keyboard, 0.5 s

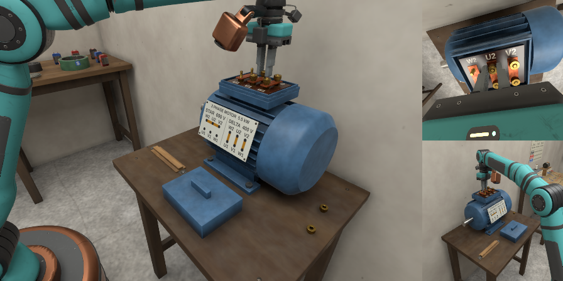R 146 178 666, 0 100 0, 65 0 -76, 18. Base. Camera 489, -1 52 86, 100 1 0

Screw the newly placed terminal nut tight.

> q56 l1 z10
